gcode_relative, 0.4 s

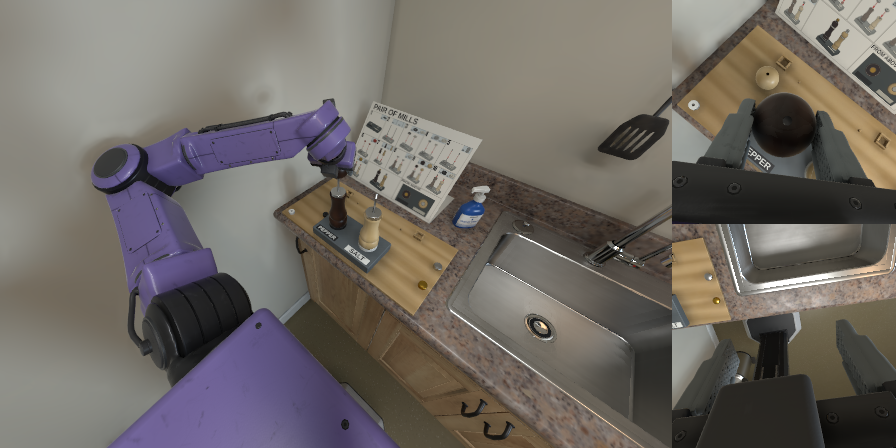R 552 -199 487, 0 0 -100, 0 -100 0, 94. L 483 369 265, 56 30 -77, 48 -88 0, 53. Base. Head 41 49. Camera 109 51 603, 50 43 -75, 66 -75 0

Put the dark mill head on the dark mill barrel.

T2 G91 G1 X-0.6 Y-0.4 Z-17.1 A0.0 B0.0 C0.0 S43.2
